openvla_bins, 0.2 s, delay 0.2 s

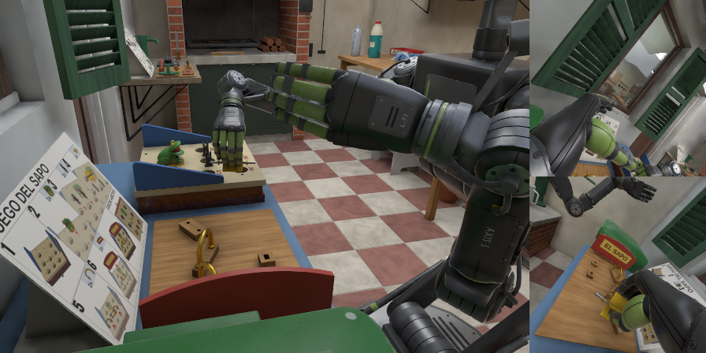R -71 -41 943, 0 99 14, 4 14 -99, 14, tips 15 30 124, 21 63 125, 4 56 125, -12 62 121, -28 56 110. L 71 -114 464, -39 -34 86, 88 12 45, 96, tips 15 12 123, 21 -106 124, 4 -106 125, -13 -107 122, -28 -104 102. Base. Camera 518, 1 -91 -41

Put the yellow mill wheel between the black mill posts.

118 117 144 128 155 140 1 128 128 128 128 128 128 128 128 128 128 128 128 128 128 128 128 128 128 128 128 128 255 128 128 128 128 128 128 128 128 128 128 128 128 128 128 128 128 128 128
